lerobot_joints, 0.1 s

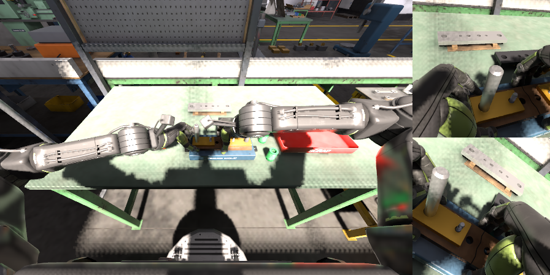R joints 96 38 -93 127 56 -79 92, 430 -57 47, -1 13 -99, 100 8 0, 69, tips 15 5 124, 21 89 126, 4 89 126, -12 89 122, -27 91 108. L joints 72 53 -81 131 40 -50 107, 431 34 45, 0 -70 -71, -100 -1 1, 33, tips 14 -14 125, 13 -80 125, 6 -44 65, -10 -41 57, -21 -40 52. Torso joints 320. Base. Head 0 48. Camera 102 0 437, 67 0 -74, 0 -100 0
{"right_j1.pos": 95.6, "right_j2.pos": 37.7, "right_j3.pos": -93.5, "right_j4.pos": 127.1, "right_j5.pos": 56.3, "right_j6.pos": -78.7, "right_j7.pos": 92.0, "right_grip.pos": 72, "right_thumb_x.pos": 15.2, "right_thumb_y.pos": 4.7, "right_thumb_z.pos": 124.1, "right_index_x.pos": 21.3, "right_index_y.pos": 89.2, "right_index_z.pos": 125.6, "right_middle_x.pos": 4.3, "right_middle_y.pos": 89.2, "right_middle_z.pos": 125.6, "right_ring_x.pos": -12.5, "right_ring_y.pos": 89.4, "right_ring_z.pos": 121.7, "right_little_x.pos": -27.5, "right_little_y.pos": 91.0, "right_little_z.pos": 108.4, "left_j1.pos": 71.6, "left_j2.pos": 52.9, "left_j3.pos": -80.9, "left_j4.pos": 130.9, "left_j5.pos": 40.4, "left_j6.pos": -49.7, "left_j7.pos": 106.6, "left_grip.pos": 35, "left_thumb_x.pos": 13.5, "left_thumb_y.pos": -13.5, "left_thumb_z.pos": 124.6, "left_index_x.pos": 13.1, "left_index_y.pos": -79.7, "left_index_z.pos": 125.1, "left_middle_x.pos": 6.1, "left_middle_y.pos": -43.7, "left_middle_z.pos": 64.7, "left_ring_x.pos": -9.7, "left_ring_y.pos": -41.0, "left_ring_z.pos": 57.5, "left_little_x.pos": -21.3, "left_little_y.pos": -40.1, "left_little_z.pos": 52.2, "t1.pos": 319.8, "forward.pos": 0.0, "left.pos": 0.0, "turn_left.pos": 0.0, "pan.pos": 0.1, "tilt.pos": 47.9}

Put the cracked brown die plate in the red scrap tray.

{"right_j1.pos": 95.6, "right_j2.pos": 37.7, "right_j3.pos": -93.5, "right_j4.pos": 127.2, "right_j5.pos": 56.3, "right_j6.pos": -78.8, "right_j7.pos": 92.2, "right_grip.pos": 72, "right_thumb_x.pos": 14.6, "right_thumb_y.pos": 4.1, "right_thumb_z.pos": 124.0, "right_index_x.pos": 21.3, "right_index_y.pos": 89.0, "right_index_z.pos": 125.6, "right_middle_x.pos": 4.2, "right_middle_y.pos": 89.8, "right_middle_z.pos": 125.9, "right_ring_x.pos": -12.5, "right_ring_y.pos": 89.3, "right_ring_z.pos": 121.7, "right_little_x.pos": -27.6, "right_little_y.pos": 91.2, "right_little_z.pos": 108.3, "left_j1.pos": 72.6, "left_j2.pos": 53.0, "left_j3.pos": -80.3, "left_j4.pos": 131.4, "left_j5.pos": 41.5, "left_j6.pos": -50.4, "left_j7.pos": 106.5, "left_grip.pos": 19, "left_thumb_x.pos": 17.4, "left_thumb_y.pos": -49.1, "left_thumb_z.pos": 115.5, "left_index_x.pos": 18.7, "left_index_y.pos": -44.8, "left_index_z.pos": 115.3, "left_middle_x.pos": 6.1, "left_middle_y.pos": -44.7, "left_middle_z.pos": 62.7, "left_ring_x.pos": -9.8, "left_ring_y.pos": -41.2, "left_ring_z.pos": 57.1, "left_little_x.pos": -21.3, "left_little_y.pos": -40.8, "left_little_z.pos": 51.4, "t1.pos": 320.0, "forward.pos": -0.1, "left.pos": 0.2, "turn_left.pos": 0.0, "pan.pos": 0.0, "tilt.pos": 47.8}
